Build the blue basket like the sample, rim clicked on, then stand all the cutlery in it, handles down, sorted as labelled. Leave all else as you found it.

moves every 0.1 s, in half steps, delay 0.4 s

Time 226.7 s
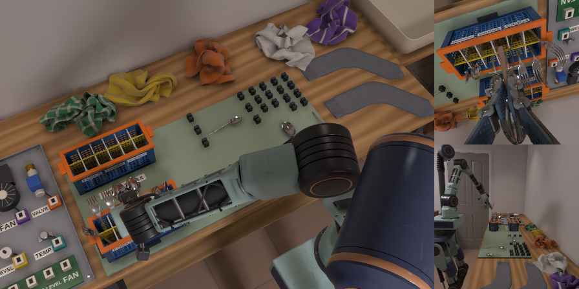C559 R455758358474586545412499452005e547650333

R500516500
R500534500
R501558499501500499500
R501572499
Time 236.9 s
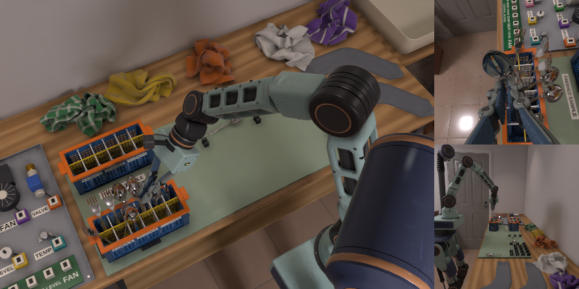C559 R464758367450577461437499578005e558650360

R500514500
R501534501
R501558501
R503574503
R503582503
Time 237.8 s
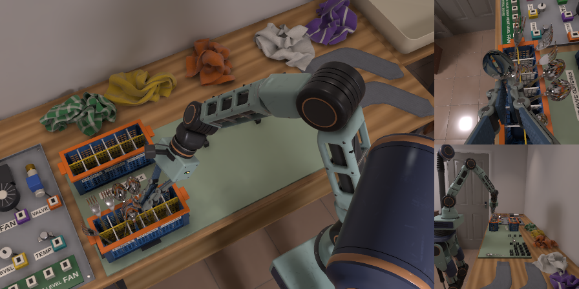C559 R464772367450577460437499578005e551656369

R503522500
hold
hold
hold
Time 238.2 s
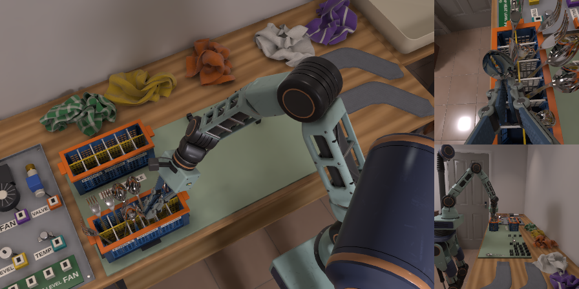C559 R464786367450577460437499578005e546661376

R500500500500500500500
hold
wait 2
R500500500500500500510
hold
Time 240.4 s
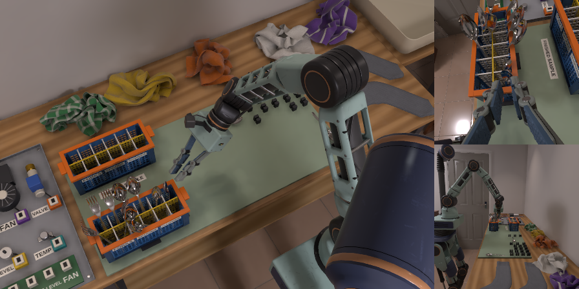C559 R486778400444573460441499581016e560660384

R561530614497506506500
R560534610497508506500
R558538609497508506500
R557540602497506506500
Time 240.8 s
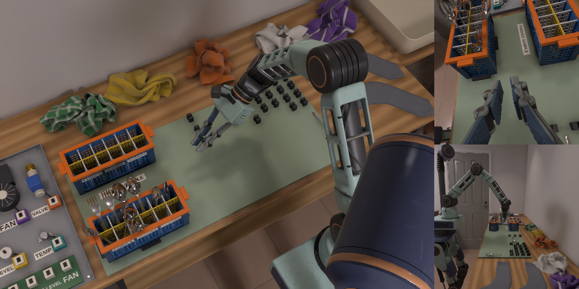C559 R500783426440569461445499583016e565670398

R550540594497506506500
R536538570
R525538547499504501500
R511534523
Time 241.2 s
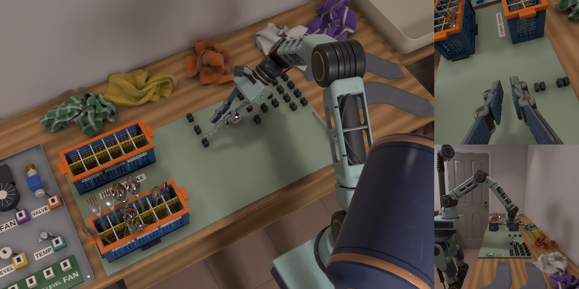C559 R513791449435566461448499586016e572687412

R505526510
R499514501
hold
hold
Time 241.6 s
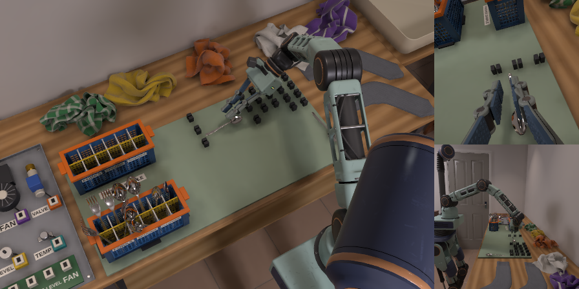C559 R520799461433564462450500587016e575700419

hold
R500514500
R499532499
R499548499
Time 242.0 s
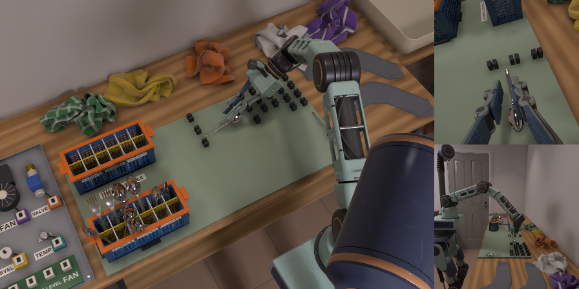C559 R520801461433564462451500587016e575701419

R499552499
R500542500503502500500
R500526500
R500512500
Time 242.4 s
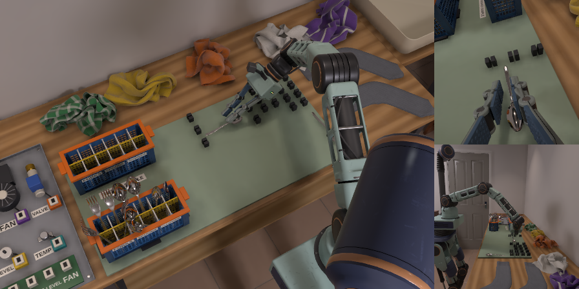C559 R519807461433564462451500587016e575705421

R500504500500500500500
hold
hold
R500500500500500500484
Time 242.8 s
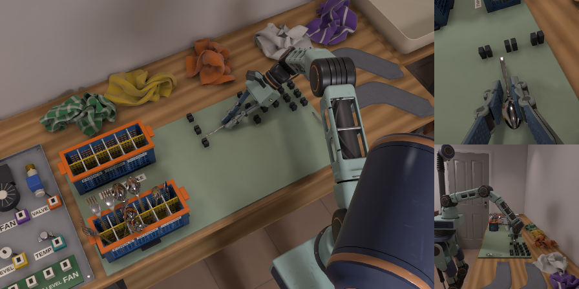C559 R519813461433564463451499587016e575709422

hold
hold
hold
hold
hold
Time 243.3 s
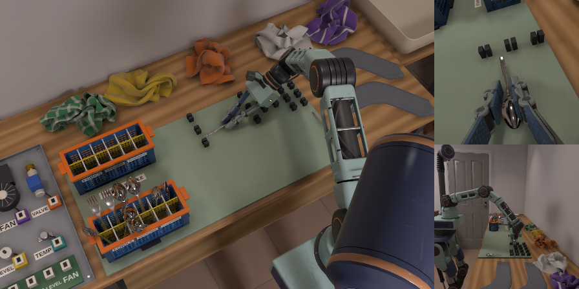C559 R519813461433564463451499587011e575710422

hold
Re517500502
R499500499e536502505
Re539504505
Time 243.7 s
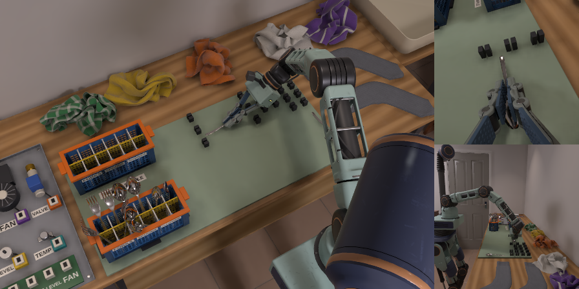C559 R519813461433564463451499587005e575710422

R500498500e534504504
R500486500e524494500
R500470500
R500448497
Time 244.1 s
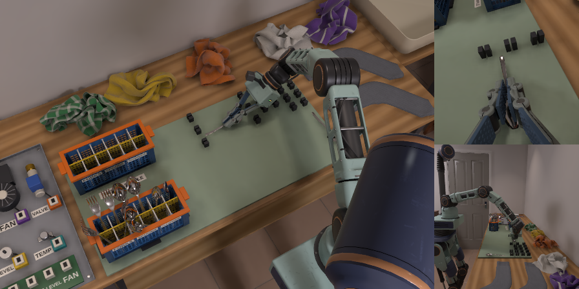C559 R519813461433564463451499587005e581710423

R497430489500496497500
R485428463501486487500
R472438432500474476500
R462442407501468469500
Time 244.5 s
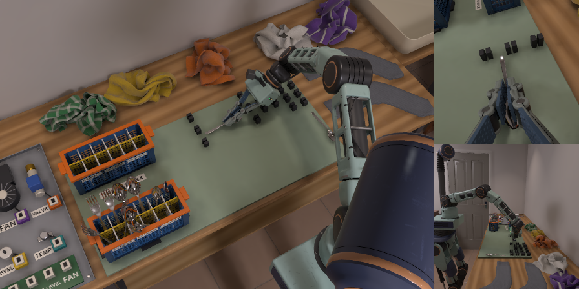C559 R519809461433564464452499587004e584705421

R459442396501462466500
R460442392505460464500
R463446392514458464500
R467448390522454466500
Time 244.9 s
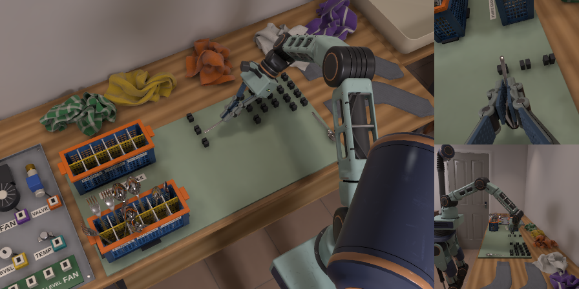C559 R515794450446572457441504581004e574688413

R466446389529448467500
R464450390538444470500
R462454393545442476500
R461460400549444487500
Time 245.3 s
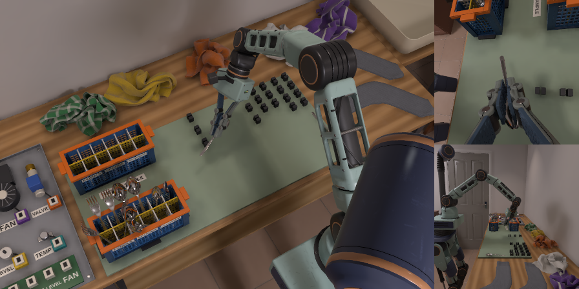C559 R507782427480586452423517562004e557671396

R458464409549444496500
R456470412548444503500
R450476412547442510500
R448482408545442516500
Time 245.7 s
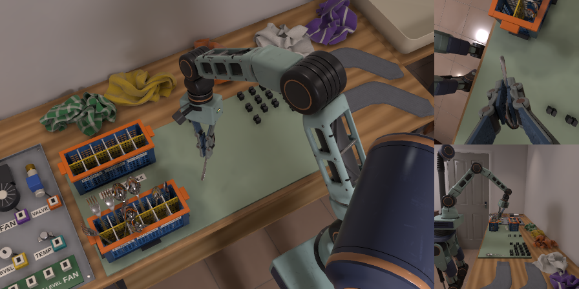C559 R498772403513597481407519531004e549656369

R448484405542442522500
R450488409535444524500
R455492422528450523500
R458502457521464516500
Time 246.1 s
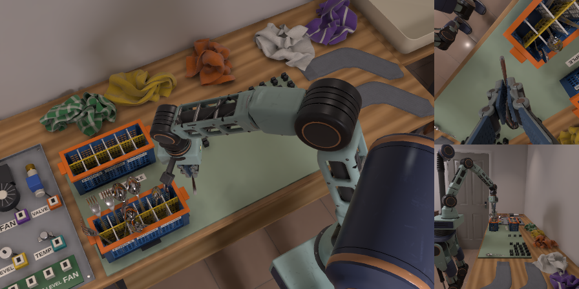C559 R488765384508597523401510494004e554648347

R464512492513478509500
R475516510504490504500
R488512516
hold
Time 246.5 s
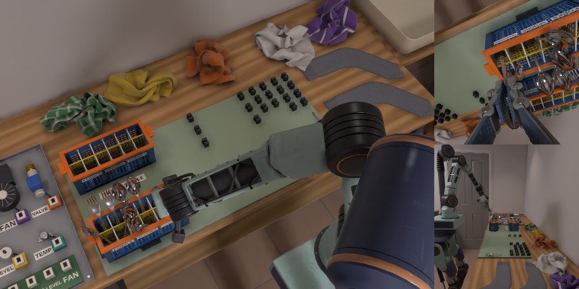C559 R477763365479587545409500458004e558646338

R499502504
hold
R500500500
hold
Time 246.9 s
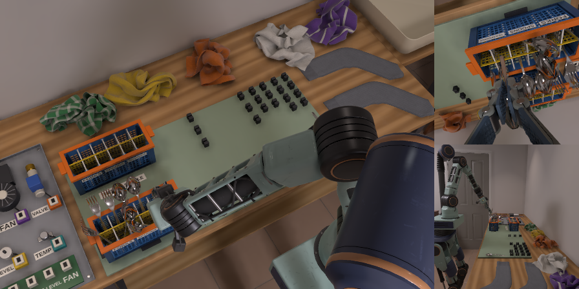C559 R473766367473584547412499452004e555647338

hold
R500516500
R501536499501498501500
R501558499e459518506
R500570497
R501568499
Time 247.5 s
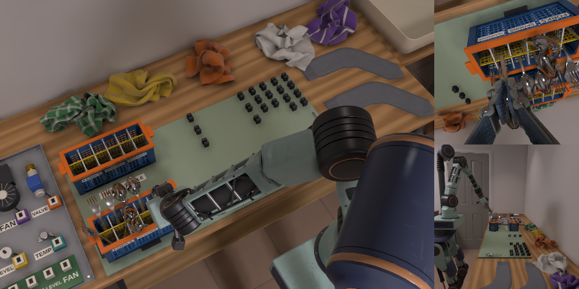C559 R473767367473584547412499452004e554647338

R501554496500500500500
R503534497
R501522499
R500510500
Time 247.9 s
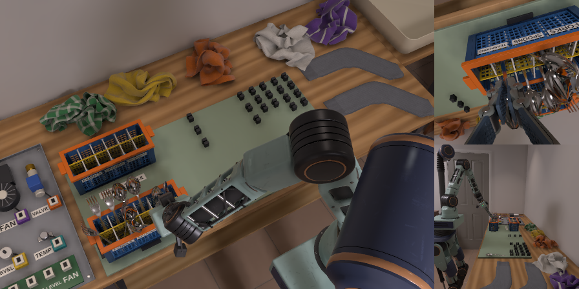C559 R473781367473584547413499451004e544652339

hold
hold
R500500500500500500510
hold
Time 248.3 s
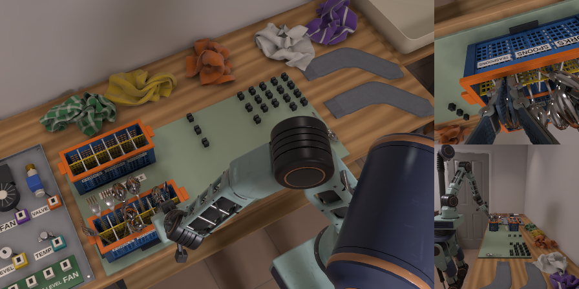C559 R473787366473584547413499451004e539654338

hold
hold
R501496499
R504486493
R511472485
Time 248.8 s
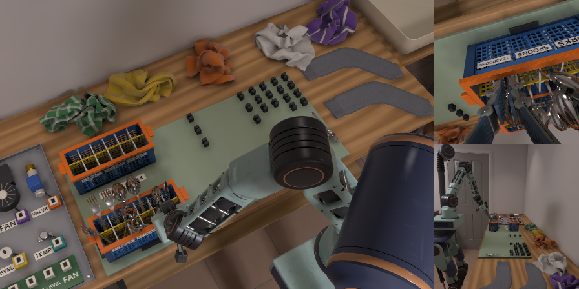C559 R473787366473584547413499451016e539654338

R522454479497506497500
R536446481494514495500
R556468513488534486500
R576496544480556480500
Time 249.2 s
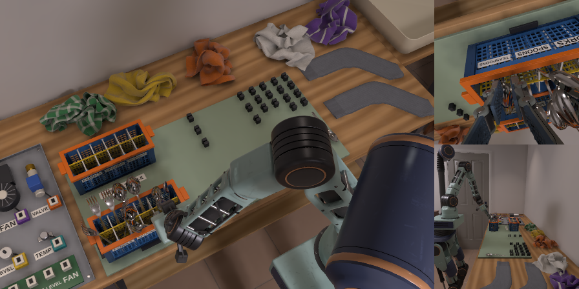C559 R473785365473584547413499451016e542653338

R585512560475568474500
R591514563473570473500
R593516564472572477500
R591516566471572482500
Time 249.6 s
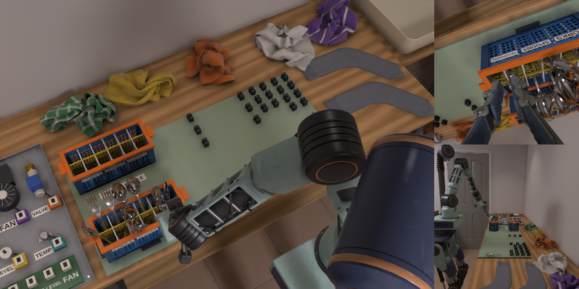C559 R484776365487588545405502468016e550649341

R594516569468574488500
R593514567468574493500
R593514567470574497500
R589514566472574504500
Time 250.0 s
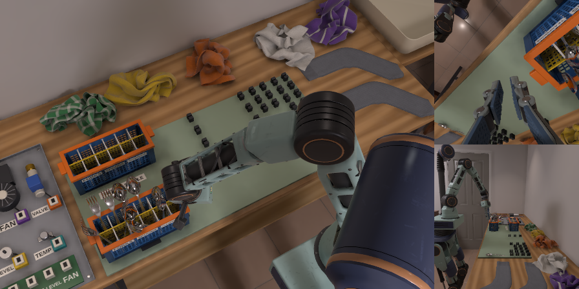C559 R503780379522595523403518518016e548651352

R592516569474576509500
R592516571478574513500
R593516573484576518500
R592514571490574520500
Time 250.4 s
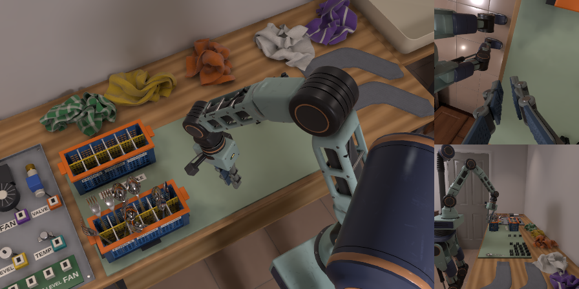C559 R524783394528595485427531561016e554654369

R595514574497576521500
R590516573503574524500
R590516573511574523500
R596516575517576520500
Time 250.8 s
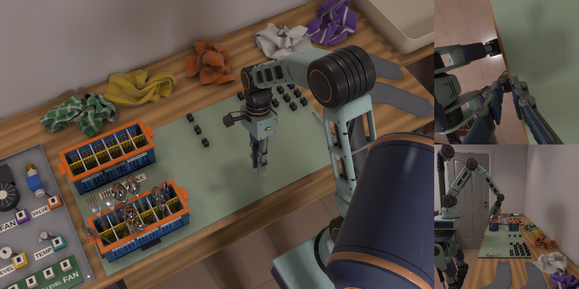C559 R544786409500592461467537587016e567658383

R596514575522576517500
R593514576529574513500
R591514576536570508500
R589514572537568504500e572496476
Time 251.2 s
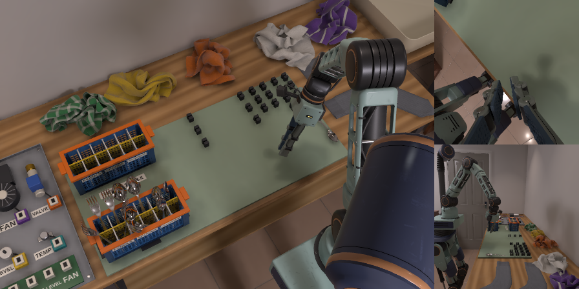C559 R564790426463590475513532594016e586659389

R586514566535564499500
R574512558531556498500
R555518544525544499500e552514499
R538524529518530498500e539522511
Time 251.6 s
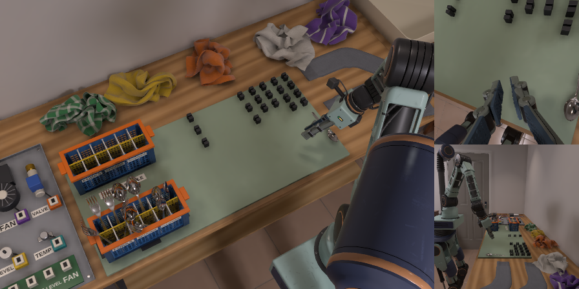C559 R585793442452586519559515579016e602659386

R521524516510516498500
R502522507
R497512503
R499504501
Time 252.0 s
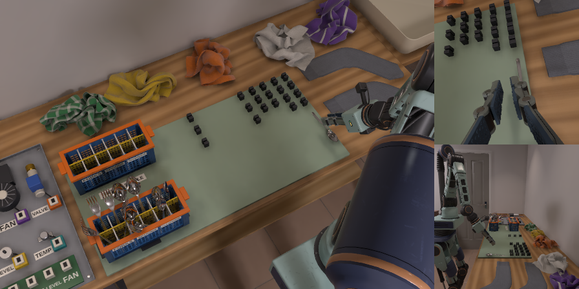C559 R600797454466578553585501553016e613662385

hold
hold
hold
R499514501
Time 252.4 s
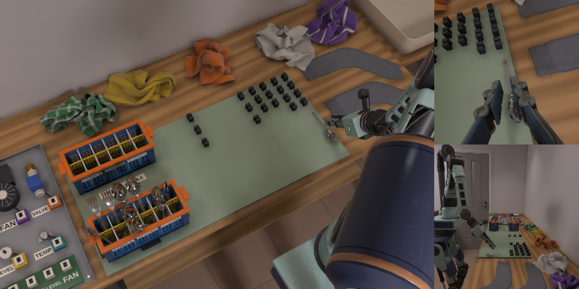C559 R602800455469577556587500549016e614664388

R499532504501500501500
R497548506501498501500
R500552503
R500542500
R500524500
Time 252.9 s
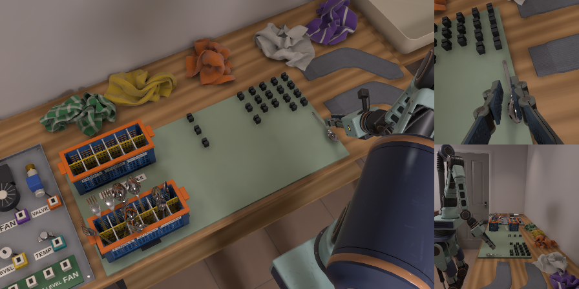C559 R601802455469577556587499549016e615667391

R500510500
R500504500
hold
hold
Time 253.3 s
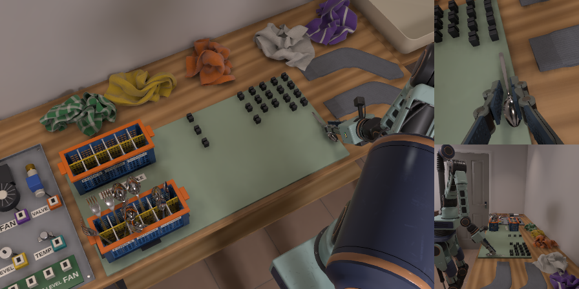C559 R601812456468576557587500550016e617674397

R500498500500500500484
hold
hold
hold
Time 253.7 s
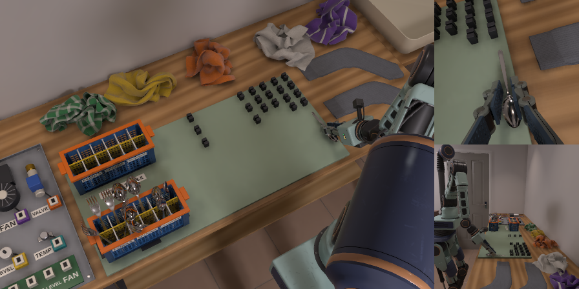C559 R601813456468576557587500549016e617674398

hold
hold
R500498500
R500484500
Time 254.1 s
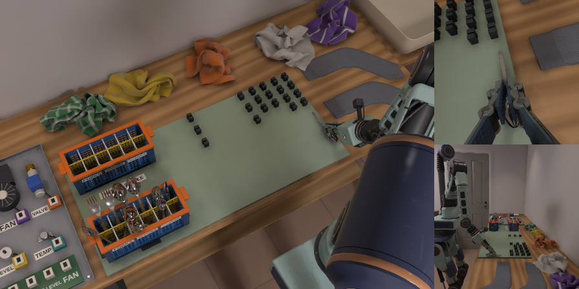C559 R601813456468576557587500549005e617674397

R499466499
R496444496500496500500
R487432491499488501500
R466444478496470507500
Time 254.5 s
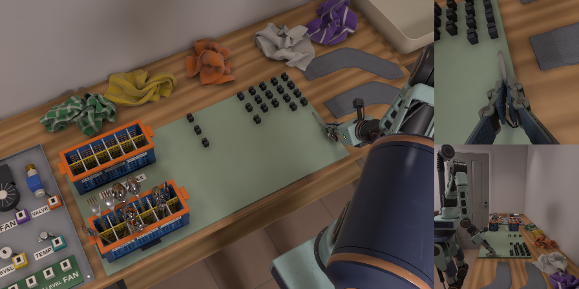C559 R601812456468576557587500549004e617673397

R448462462493452510500
R434472451489438512500e486494501
R422474441486428512500
R417478434485424511500
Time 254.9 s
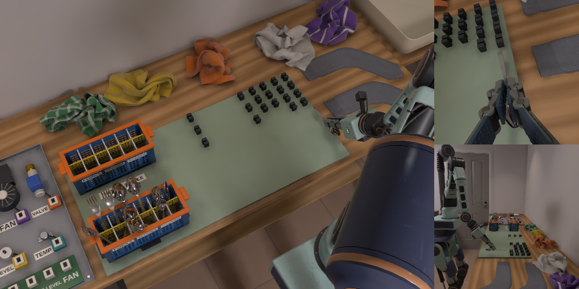C559 R599800454464576554583500555004e615664387

R415478430486420509500
R417476431486420504500
R417474431489420498500
R418476432490422491500
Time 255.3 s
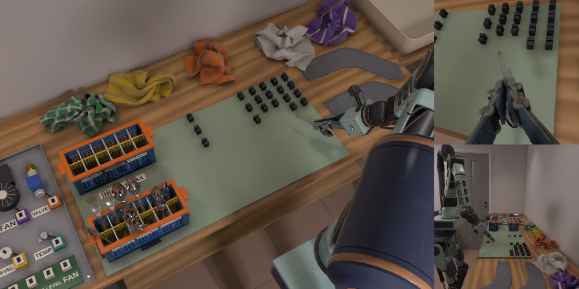C559 R584794443439576524548511587004e610663389

R420476434491422486500e411494506
R420476434496422483500e405490495
R421476435502424480500
R421474435507426477500
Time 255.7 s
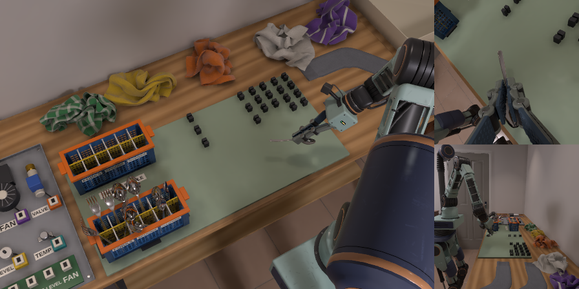C559 R566788428439576479492520598004e598663393

R419476435513426477500
R420476436520430478500
R420474436529432480500
R420474436534432483500
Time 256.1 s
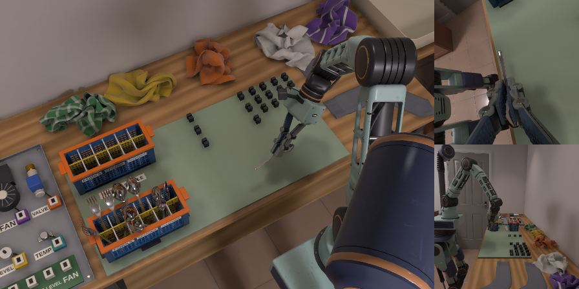C559 R549783413473583451443527578004e577659388

R420476439540436485500
R419476441545438492500
R417474439547438502500
R417474439549440512500
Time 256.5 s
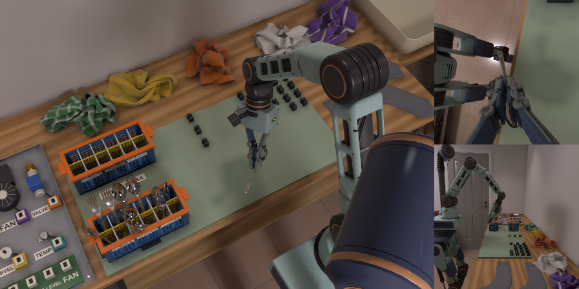C559 R531778400512592464415528544004e562653372

R419474444549444520500
R418474445550446526500
R419474444548446530500
R425476449543450530500
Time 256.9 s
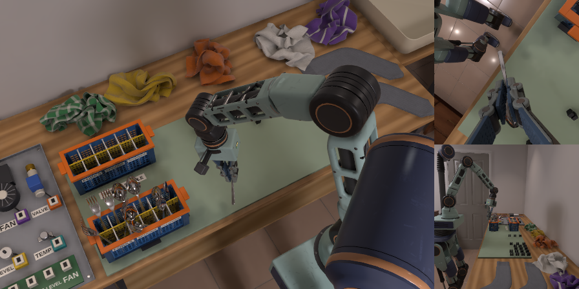C559 R513772386523597507403523509004e559647353

R431478454540454530500
R439488472531464525500
R449504497519476517500
R464512516510486509500
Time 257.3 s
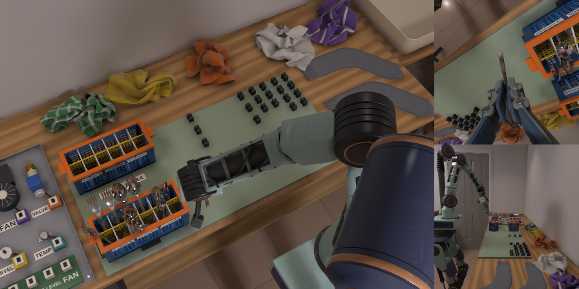C559 R495766374494588547404507474004e564644340

R481512518
R494506513
hold
hold
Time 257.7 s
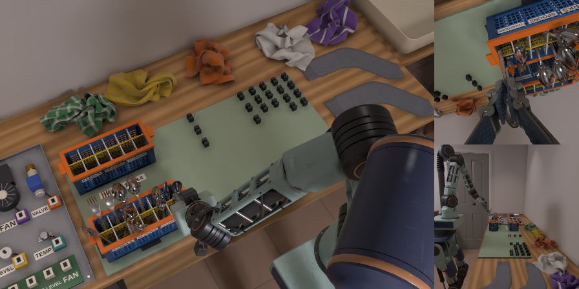C559 R483765369468574559412499452004e559645338

hold
R500516500
R501536499
R501558499e443522516
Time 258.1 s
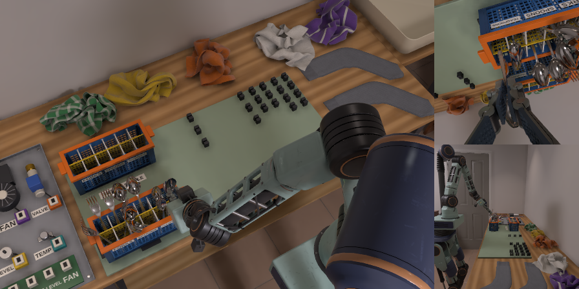C559 R481766372466573559413499451004e558646339

R503572497e429532517
R501570499500500500500
R501554499
R503536497
